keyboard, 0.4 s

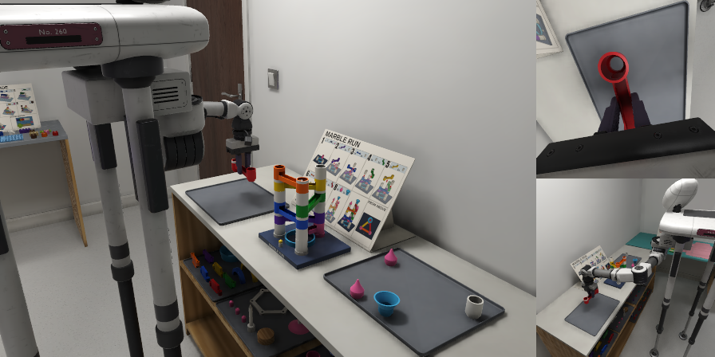R -98 534 1506, 0 100 0, -86 0 -51, 21. Base. Camera 662, -1 35 94, 100 2 0

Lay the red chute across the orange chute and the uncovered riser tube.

> d13 r89 s21 e11 x6
